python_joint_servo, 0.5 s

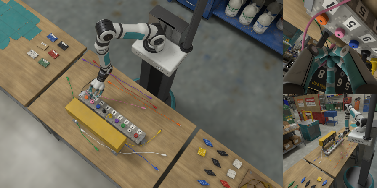R joints 33 57 126 -31 -47 -75, 521 -183 135, 70 0 -72, 21 96 20, 7, tips 0 -12 145, 9 -3 144, 6 9 144, -5 11 145, -10 -5 145. Torso joints 935. Base. Camera 1022 525 1965, -37 -22 -90, -61 79 6
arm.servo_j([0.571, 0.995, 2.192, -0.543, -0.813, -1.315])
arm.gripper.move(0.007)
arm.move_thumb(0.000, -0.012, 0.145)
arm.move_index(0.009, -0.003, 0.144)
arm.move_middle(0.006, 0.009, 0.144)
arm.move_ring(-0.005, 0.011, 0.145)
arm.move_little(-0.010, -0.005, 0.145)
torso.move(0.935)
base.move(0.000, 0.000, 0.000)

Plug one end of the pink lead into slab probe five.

arm.servo_j([0.569, 1.064, 2.149, -0.526, -0.843, -1.336])
arm.gripper.move(0.000)
arm.move_thumb(0.000, -0.007, 0.143)
arm.move_index(0.003, -0.001, 0.141)
arm.move_middle(0.002, 0.003, 0.140)
arm.move_ring(-0.002, 0.003, 0.140)
arm.move_little(-0.003, -0.001, 0.141)
